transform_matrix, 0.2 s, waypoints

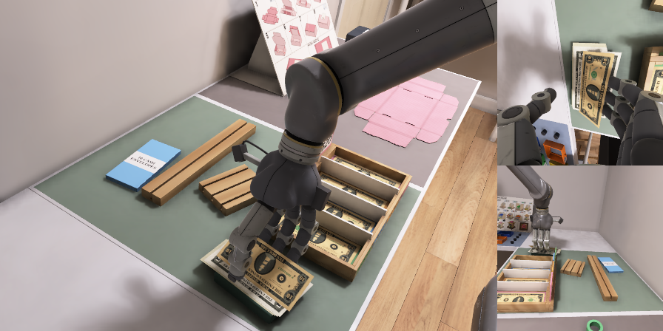R 490 82 77, 6 30 -95, -19 -93 -31, 87, tips 0 -56 176, 30 55 178, 0 54 178, -30 54 178. Camera 330 522 602, 33 -73 -60, -87 -48 10
matrix: 0.979 -0.193 0.060 0.490 -0.203 -0.932 0.300 0.082 -0.002 -0.306 -0.952 0.077; gripper: 0.087; thumb: 0.000 -0.056 0.176; index: 0.030 0.055 0.178; middle: 0.000 0.054 0.178; ring: -0.030 0.054 0.178

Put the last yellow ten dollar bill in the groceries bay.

matrix: 0.980 -0.192 0.060 0.490 -0.201 -0.932 0.302 0.082 -0.002 -0.308 -0.952 0.077; gripper: 0.085; thumb: 0.000 -0.050 0.176; index: 0.030 0.050 0.178; middle: 0.000 0.048 0.178; ring: -0.030 0.049 0.178
